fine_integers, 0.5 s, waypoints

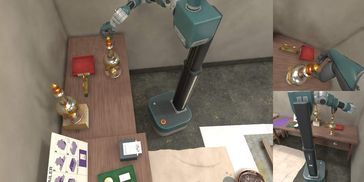R 473 -307 1130, 0 0 -100, 80 -59 0, 33, tips 15 22 124, 24 70 126, 6 70 125, -10 42 59, -22 40 54. Base. Camera 669 761 2165, -19 -48 -86, -93 36 0
47311,-30720,112983,-28032,-14133,27,3277,1514,2235,12444,2378,7001,12556,646,7022,12545,-987,4177,5936,-2182,4039,5412,0,0,0

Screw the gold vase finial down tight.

47177,-30767,112939,-20029,-24213,26,3282,1504,2310,12443,2373,7017,12554,643,7050,12543,-982,4109,6325,-2156,3969,5811,0,-5,-2
